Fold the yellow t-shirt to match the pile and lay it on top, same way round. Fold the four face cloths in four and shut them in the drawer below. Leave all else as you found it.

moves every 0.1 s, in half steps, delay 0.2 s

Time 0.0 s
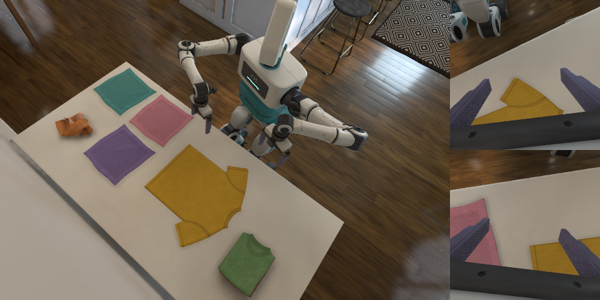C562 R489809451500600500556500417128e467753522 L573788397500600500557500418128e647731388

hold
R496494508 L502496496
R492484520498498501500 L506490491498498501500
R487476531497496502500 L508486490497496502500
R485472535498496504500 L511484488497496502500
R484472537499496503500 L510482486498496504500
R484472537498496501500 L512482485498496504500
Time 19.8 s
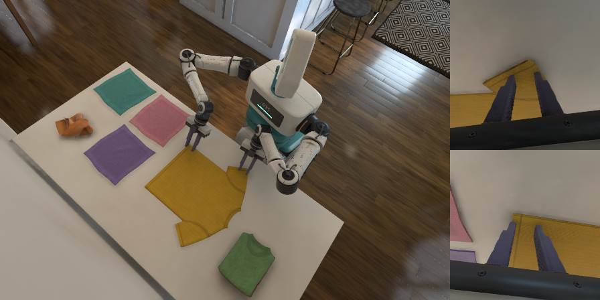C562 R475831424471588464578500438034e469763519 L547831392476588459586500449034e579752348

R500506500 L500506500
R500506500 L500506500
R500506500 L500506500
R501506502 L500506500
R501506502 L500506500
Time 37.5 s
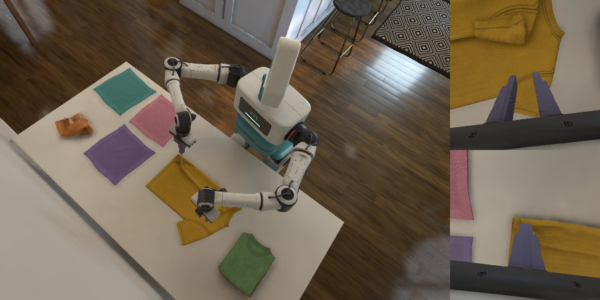C562 R468821414492599491578500437000e453753492 L498815328500600500569500427030e573751330

R517532518495500503500
R512530514495500503500
R507526507
R503520501498500501500
R496514493
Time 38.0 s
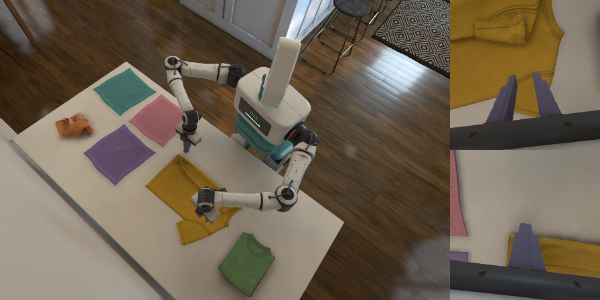C562 R472829418490599487578500437000e453757497 L498815328500600500569500427030e573751330

R489508488
R486504483
R486502483
R485502481
R484502480
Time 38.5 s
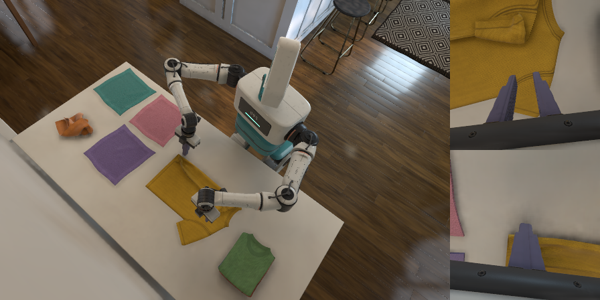C562 R468831414489599487578500437000e453758494 L498815327500600500569500427030e573751330

R484500480
R484500480
R483500478
R483500478
R483500478e500494483
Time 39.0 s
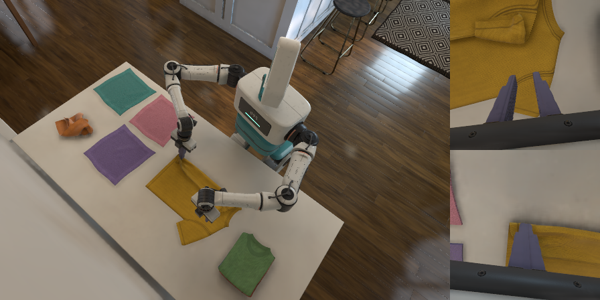C562 R464831408489599487578500437000e452758490 L498815328500600500569500427030e573751330

R483500478
R483500478
R483502478
R481500476
R483500478
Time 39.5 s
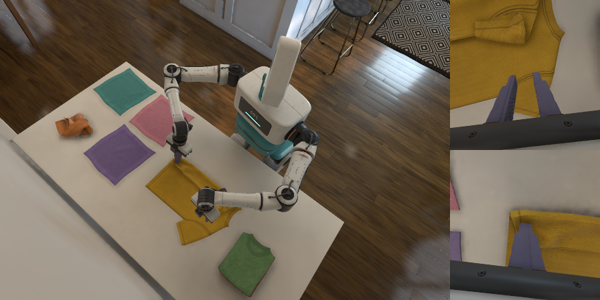C562 R459831402489599487578500437000e453758485 L498815328500600500569500427030e573751330

R483500478 L499500498498500501496
R483500478 L488504489496500505500
R481500479 L478506479493500507500
R481496476 L473508475493500507500
R479492476500500500515 L473508475491500508500
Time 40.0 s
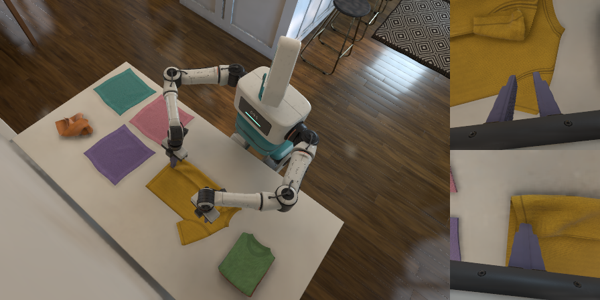C562 R454831396489599487578500437000e453758480 L496815325497600497569500427026e573751330

R476482472 L475508474491500508500
R473472470 L475508474492502510500
R469468468 L474508472491502511500
R468470466498500501526 L475508474491500508500
R466478465500500500500 L473506475491500508500
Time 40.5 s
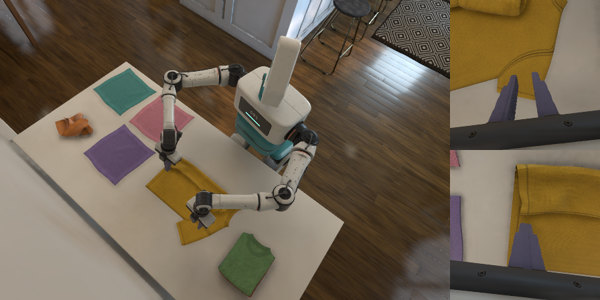C562 R447826388490599487578500437000e455756472 L488818318489599490568500427026e571752331

R465486463 L473506475492500510500
R463494460502500499500 L474508472492500510500
R462498458 L473508475491500508500
R463500460 L473508475491500508500
R463500460500500500500 L473506475492500510500
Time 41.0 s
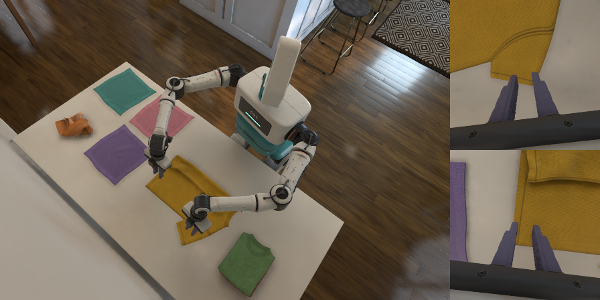C562 R437822378491599488578500437026e459756459 L481820311481597482568500427026e569754332

R463500460 L475506474491500511500
R465500463503500501500 L476506475491500508500
R477500477 L485504486
L495502496498500501500
L498500501498500501500
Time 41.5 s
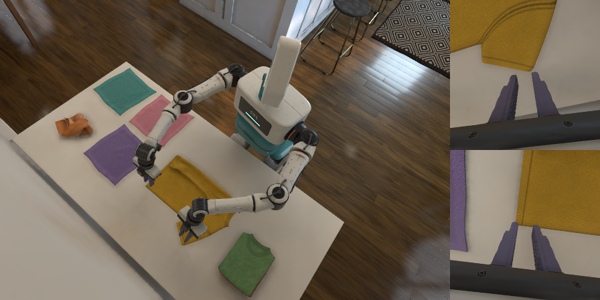C562 R429822368492599490578500437026e471757441 L475821304474594476568500427026e567756333

hold
R499500498498500501500
R499506498 L499506498
R498512497498500501500 L498512497
R495518496 L497518495500502500500
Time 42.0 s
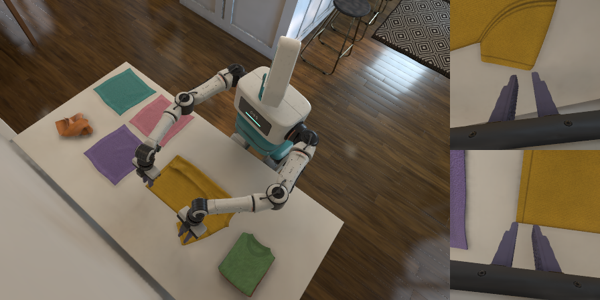C562 R429823368491599489578500437026e470757442 L475822305474593475568500427026e567756333

R495520496498500501500 L497520495
R497522495 L497522495501502502500
R498522497497500502500 L496522493
R497520495 L496522493500502500500
R495520496 L495520496
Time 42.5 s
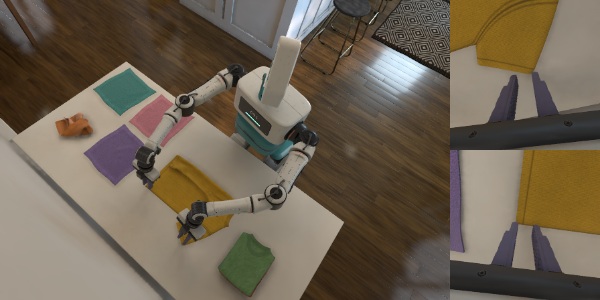C562 R428829367490599487578500437026e470760442 L474828303473593476567501426026e566759334

R498518497498500501500 L497518495500502500500
R498516497 L497516495
R496510498499500503500 L497510499
hold
hold
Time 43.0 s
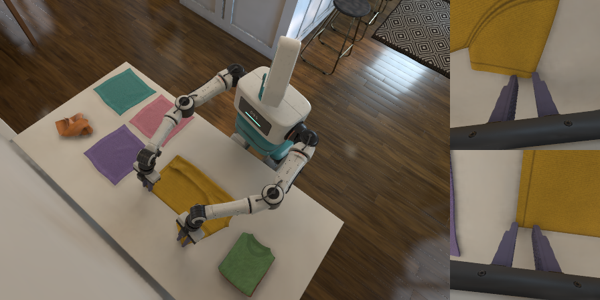C562 R427833366488598486578500437026e471762441 L473832302473593477566500425026e564762335

hold
R500502500 L499502498
R500504500 L499506498
R500506500 L500508500
R500506500 L499506498
R502506499 L499506498
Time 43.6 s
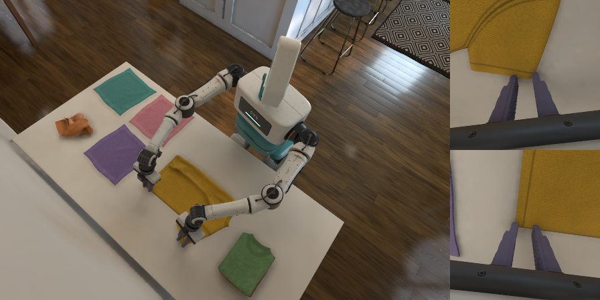C562 R427833366488598486578500437026e471762441 L472833302473593477566500425026e564762335

R500508500 L500508500
R500508500 L500510500
R500510500
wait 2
R502508499499500498495 L500510500500500500495
L501510497
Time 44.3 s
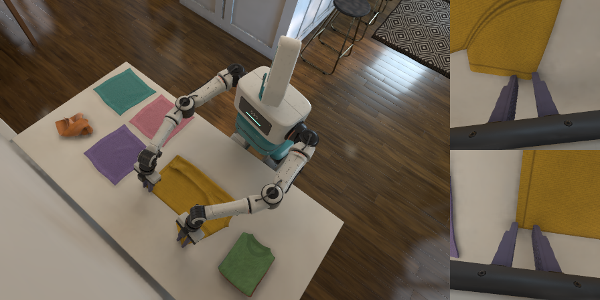C562 R427834366488598486578501437026e471763441 L472833302472593476566501425026e564762335

R503508498502500499490 L502510496499500498490
R505508497 L504510495
R505508497500498500490 L505510494500500500490
R505508497499500498492 L506510491
R507508496499500498492 L507510493501500497500
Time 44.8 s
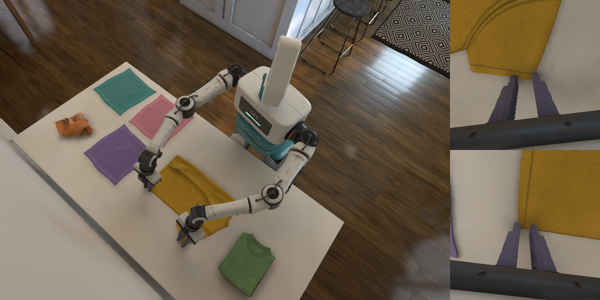C562 R427834366488598486578501437016e471763441 L473833301472593476566501425026e565762334

R505508494502500499492 L505512494501500497491
L504512495501500497492
R503508498 L504512495501500497492
R502510499499500498495
L503512498499500498495
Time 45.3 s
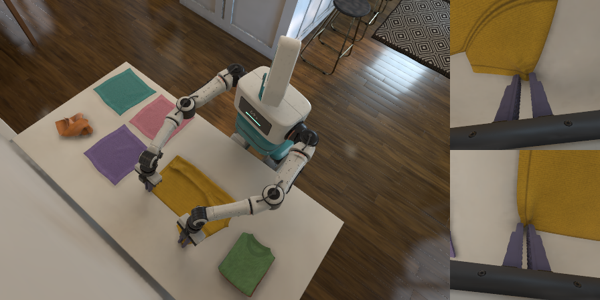C562 R428834365488598486578501437007e472763440 L473833300472593477566501425007e565763334

hold
hold
hold
hold
hold
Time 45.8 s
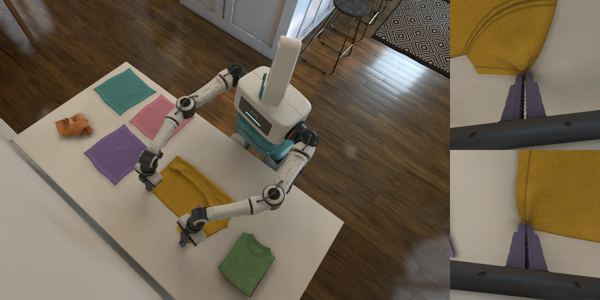C562 R428834365488598486578500437002e471763441 L473833300472593476566501424003e565763334

R500504500498500501500 L504500499500498500500
R500500500495500503500 L506488501497496502500
R501494502493500504500 L504476502495496503500
R502488503492500506500 L504466507495498503500
R502486503492500506500 L508464512495496503500
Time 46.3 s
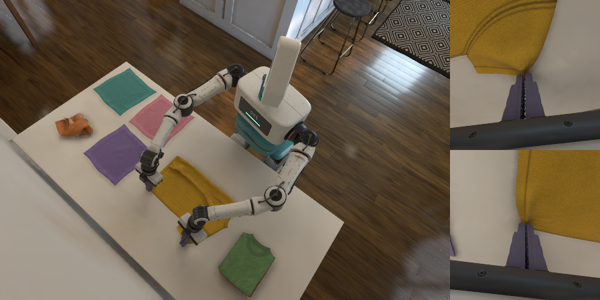C562 R428833365485597482578500438002e467762446 L474829301471592473567500426003e568761332

R503486505492500506500 L512464514493496504500
R504484507490500507500 L514464517493496504500
R506484508490500507500 L517464522495496506500
R507486510490500507500 L524464528495496506500
R508486512491500508500 L526466531493496504500
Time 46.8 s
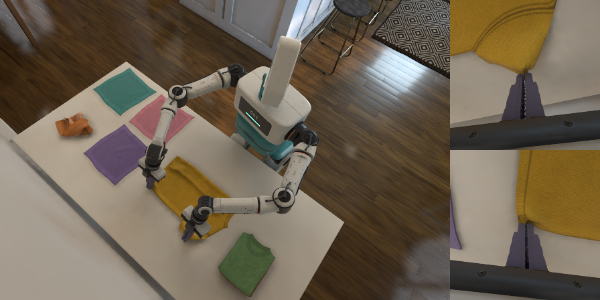C562 R429829367480594474578500437001e460760457 L478820305467589467570499428003e575755329

R508486512491500508500 L529468536493494504500
R507490510493500504500 L523476530495496503500
L512492514
L503500501500500500500
R500502500500500500500
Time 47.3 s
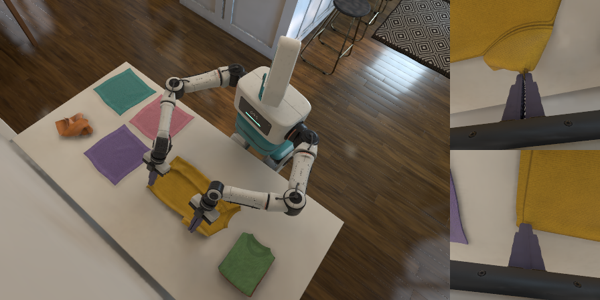C562 R431826369474591468578500437000e457758465 L484813312465585461572498431003e582751326

hold
R500500500
hold
R500500500500500500534
R498502497505500497500
R494504492512500492500
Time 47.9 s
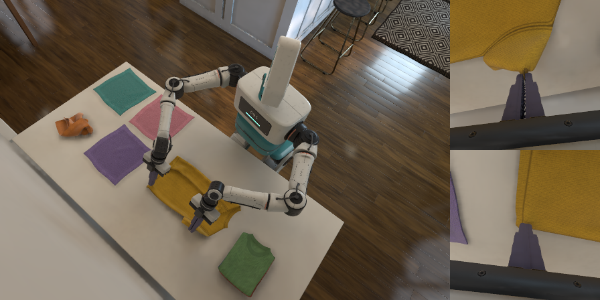C562 R431826369474591468578500437000e457758465 L484813312465585461572498431003e582751326

R495506486514500488500
R495506486514500488500
R495504489514500488500
R495504489514500488500
R497508492510500493500
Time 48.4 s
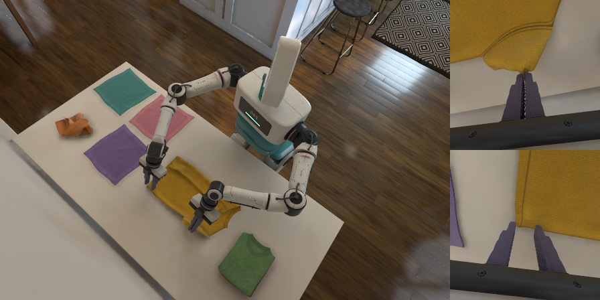C562 R430827366483596478578500437034e463759452 L484813312465585461572498431003e582751326

R499512496
R497514499
R497514499
R499514498
R499514498
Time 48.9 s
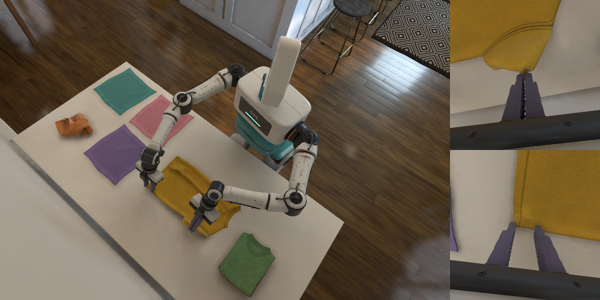C562 R429830365487598484578500437034e468761445 L484813312465585461572498431003e582751326

R500510500
hold
hold
hold
hold
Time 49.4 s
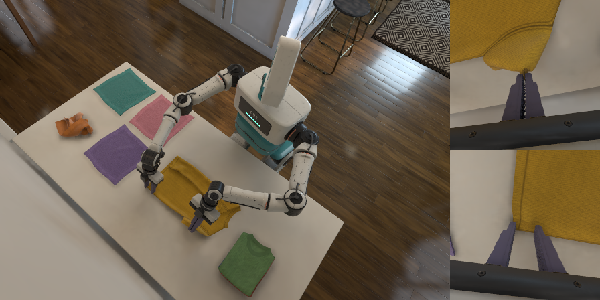C562 R429833365487598484578500437034e468762445 L484813312465585461572498431003e582751326

R500502500
R500506500
R500508500
R500508500
R500506500
hold
R500506500
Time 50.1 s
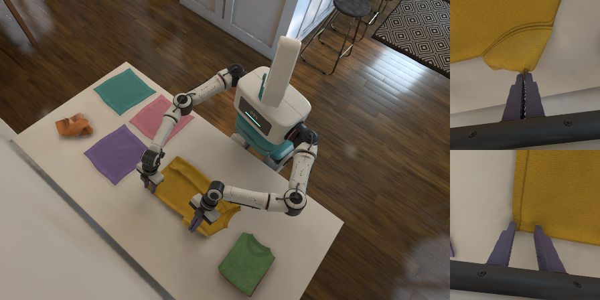C562 R429834365487598484578500437034e468762445 L484813312465585461572498431003e582751326

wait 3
R500506500500500500495
R502506499
R502506499500500500490
R503508498
R503506498501500497495
hold
R503506498500500500495
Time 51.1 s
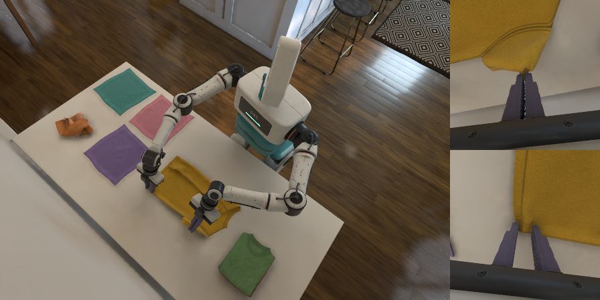C562 R430834365486598484578500437019e468762444 L484813312465585461572498431003e582751326

R505506497
R503508498500500500494
R505508497
R505508497500500500495
hold
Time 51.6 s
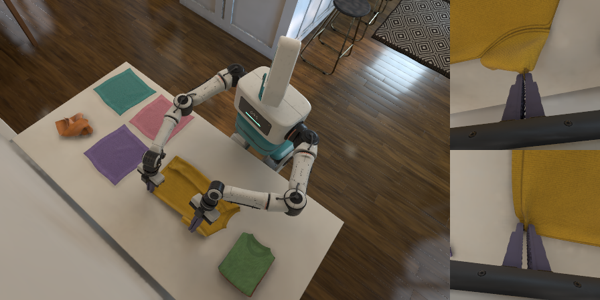C562 R430834364486598484578500437008e469762444 L484813312465585461572498431003e582751326

R503506498
hold
R502508499
hold
hold
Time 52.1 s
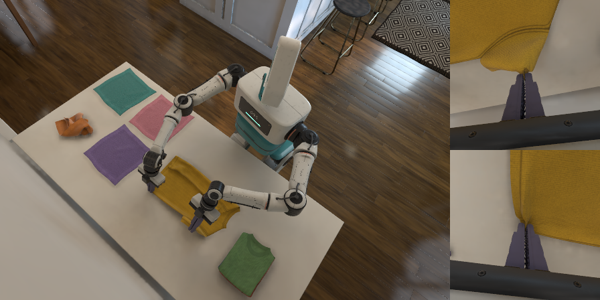C562 R431834364486598484578501437003e469762444 L484813312465585461572498431003e582751326

hold
R502502499497500499500 L500494500498498501500
R503496501494500502500 L501488502497498502500
R501492502492500506500 L505484504497498502500
R501486504492500506500 L507484507495498503500
R502484506490500507500 L508484512496496505500
R504484507490500507500 L512486514496496505500
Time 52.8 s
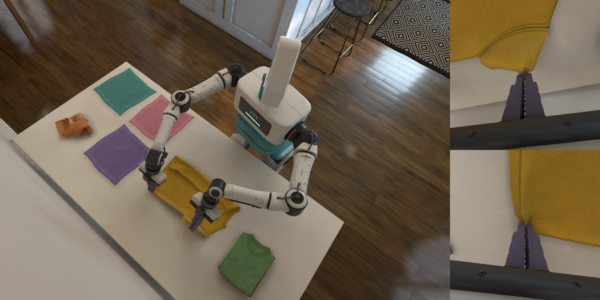C562 R431831364482596478578500437003e464761450 L485810313463583458573498432003e583750326

R506484508491500508500 L515488519495498503500
R507484510491500508500 L519490521495498503500
R508484512488500508500 L521494527495496503500
R509486513488500508500 L526498531495496503500
R510488515488500508500 L529500536493496504500
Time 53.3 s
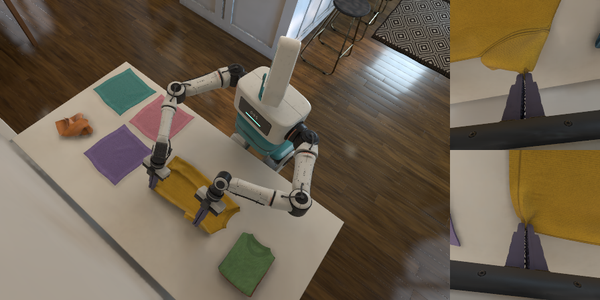C562 R433827366475592469578500437003e458759462 L489807318461580454575498434003e586748325

R511488517488500508500 L533504538493496504500
R511490519490500510500 L533510541495496503500
R512492518490500510500 L534514542496496505500
R512494518488500508500 L536516543495496506500
R513498520488500508500 L536520543493494504500
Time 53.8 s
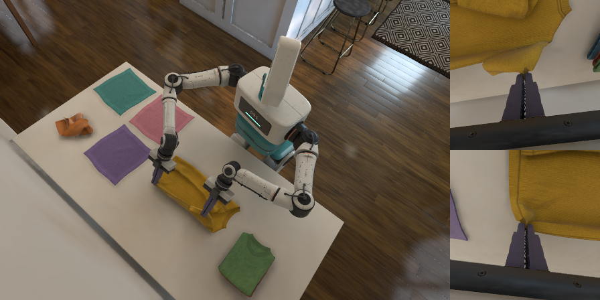C562 R436824372466585459578500437003e455758473 L499809330459574447578499437003e589749324

R512502518490500510500 L533524541495494503500
R511504517490500510500 L531526539495496503500
R511506517488500508500 L529526536495496503500
R510508515488498508500 L525526534493496504500
R509508513490500510500 L523528530495496503500
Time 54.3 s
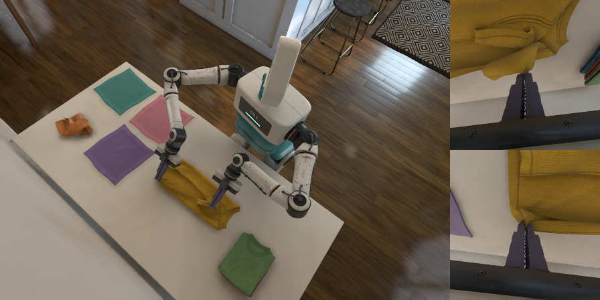C562 R439824376460577450578500437003e453760482 L507815340458570442580499440003e585753325

R508510512490500510500 L521530524495498503500
R506512508488500508500 L518528519495496503500
R504512507490500507500 L514526517496496505500e472508512
R503512505493500507500 L511524512495496503500e472496509
R505512504493500507500 L507520507495498503500e477498509
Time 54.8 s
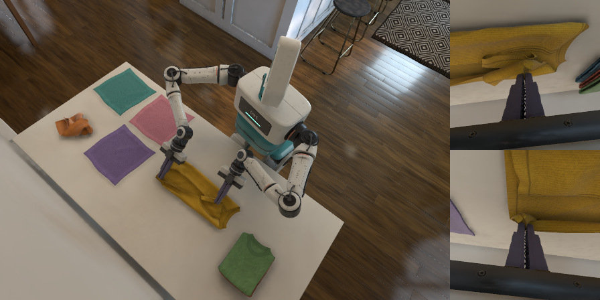C562 R441827379455568443578499437003e453765488 L513822347457565437582500443003e579758327

R502512503492500506500 L503518505497498502500e480502509
R501510502492500506500 L502516503498498501500e483500507
L501510502e488498508
hold
L500502500500500500500
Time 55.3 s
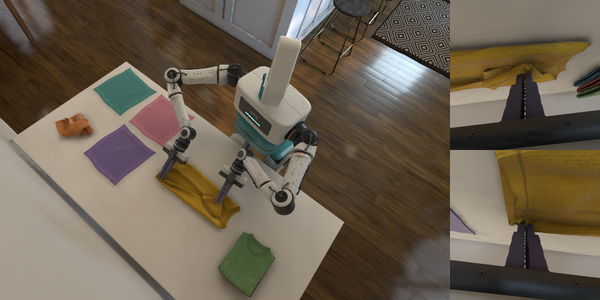C562 R442830379451562439578499437003e453769490 L514827348456562435583500444003e574758329

L500500500
hold
R500500500500500500510 L500500500500500500510
R501500502500500500507 L501502502501500502507e497492502
R501500504 Le491486504
R502498506 L502500503498500501500e489484505
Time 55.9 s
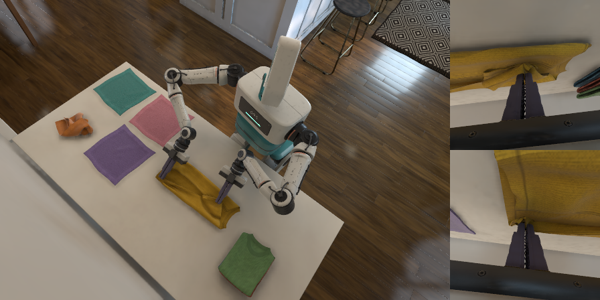C562 R442830380451562439578499437011e453769490 L514827348456562435583500444011e573757329

R504498507 L504500507e487490506
R508498509 L510500510e491494504
R511500512 L511500512502500499500
R511500517503500501500 L512498514503500498500e491494508
R512500518 L513498515e488488508
